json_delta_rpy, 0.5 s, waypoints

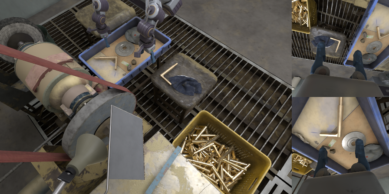R 380 -27 677, 0 0 -100, -44 -90 0, 72. L 362 351 819, 0 0 -100, 0 -100 0, 72. Base. Camera 773 810 1545, -29 -36 -89, -72 70 -5

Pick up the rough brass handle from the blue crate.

{"right": {"position": {"x": 3.8, "y": -0.5, "z": -84.0}, "rotation": {"roll": 0.3, "pitch": -0.1, "yaw": -18.3}}, "left": {"position": {"x": 0.1, "y": 0.1, "z": 0.0}}}
